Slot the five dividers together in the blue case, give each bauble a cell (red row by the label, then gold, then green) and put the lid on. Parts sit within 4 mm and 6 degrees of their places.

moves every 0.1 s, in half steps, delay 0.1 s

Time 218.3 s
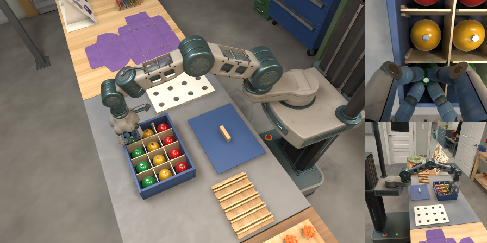C554 R434710391500600500462500407017t500482657i518500658m500518657r482500657e502626407

R534440502i512500500
R566450504
R592470505
R604488507
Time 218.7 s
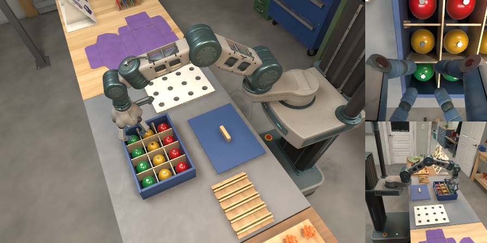C554 R441699391499600500462500407048t500466657i534500658m500533657r466500658e509615408

R610498505
R610500507
R610500507
R610500505
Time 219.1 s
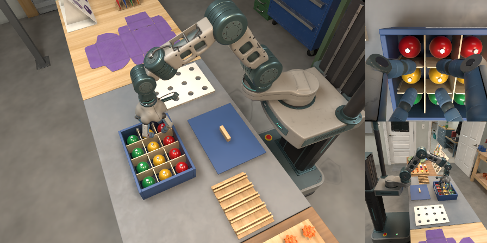C554 R464698392499600500462500407049t500466657i535500658m500534657r466500658e526600412

R610500505
R610500505
R608500505
R608500505e575484533
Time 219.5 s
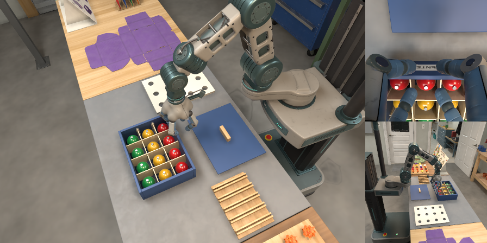C554 R487698393499600500462500407049t500466657i535500658m500534657r466500658e543592416

R610504505
R606508507
R592510503e549498544
R576510503e519500559
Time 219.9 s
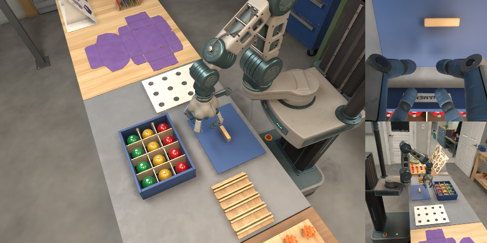C554 R510699395499600500462500407049t500466657i535500658m500534657r466500658e560589424

R566510506e503500561
R562512503e498500550
R556512501e498500536
R536508500498498498500
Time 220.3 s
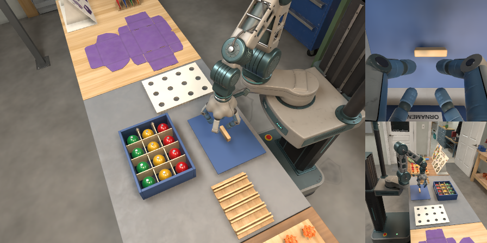C554 R525701395499600500462500407049t500466657i535500658m500534657r466500658e563589435

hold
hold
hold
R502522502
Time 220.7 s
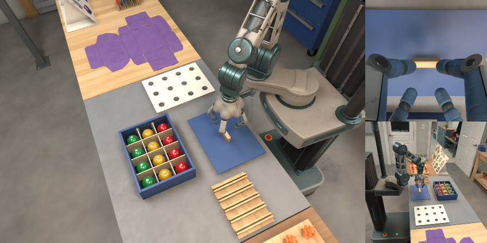C554 R530702395500600500463500407049t500466657i535500658m500534657r466500658e563589438

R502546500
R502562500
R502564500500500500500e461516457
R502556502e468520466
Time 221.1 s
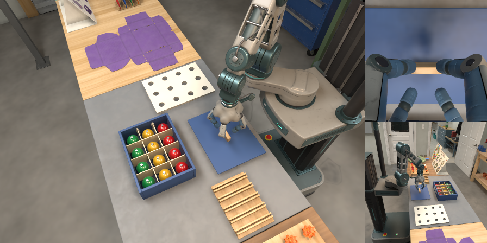C554 R530711395500600500463500407049t500466657i535500658m500534657r466500658e558590432

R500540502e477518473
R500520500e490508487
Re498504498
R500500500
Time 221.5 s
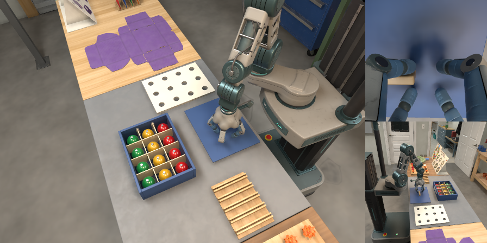C554 R530720395500600500463500407050t500465657i535500658m500534657r466500658e552593426

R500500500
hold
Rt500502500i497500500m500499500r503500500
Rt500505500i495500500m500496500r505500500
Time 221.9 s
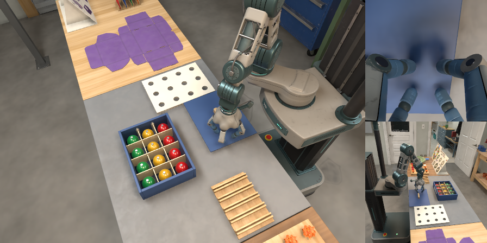C554 R530720395500600500463500407049t500465657i535500658m500534657r466500658e553593426

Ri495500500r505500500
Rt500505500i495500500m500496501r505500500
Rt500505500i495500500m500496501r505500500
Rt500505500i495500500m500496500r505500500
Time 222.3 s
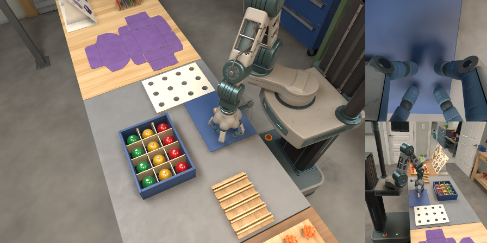C554 R530720395500600500463500407041t500471657i530500658m500530657r471500658e553593426

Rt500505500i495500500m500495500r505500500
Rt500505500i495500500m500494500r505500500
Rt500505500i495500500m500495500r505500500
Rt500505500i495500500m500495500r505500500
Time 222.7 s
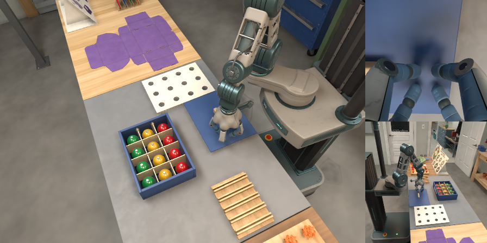C554 R530720395500600500463500407029t500477657i524500658m500525658r477500658e553593426

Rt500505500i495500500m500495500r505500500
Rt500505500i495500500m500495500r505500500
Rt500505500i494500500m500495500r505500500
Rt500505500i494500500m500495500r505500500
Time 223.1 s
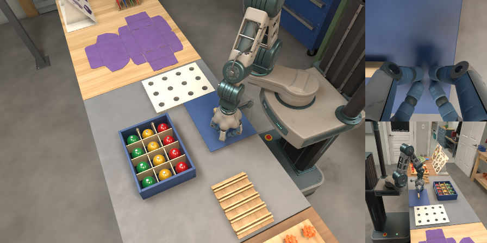C554 R530720395500600500463500407017t500483657i518500658m500519658r482500658e553593426

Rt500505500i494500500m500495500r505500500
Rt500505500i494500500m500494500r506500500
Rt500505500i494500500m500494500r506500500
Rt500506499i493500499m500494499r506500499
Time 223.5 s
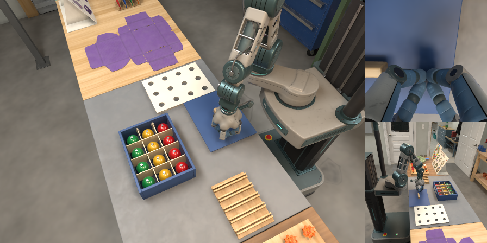C554 R530720395500600500463500407006t500489658i512500658m500513658r488500658e553593426

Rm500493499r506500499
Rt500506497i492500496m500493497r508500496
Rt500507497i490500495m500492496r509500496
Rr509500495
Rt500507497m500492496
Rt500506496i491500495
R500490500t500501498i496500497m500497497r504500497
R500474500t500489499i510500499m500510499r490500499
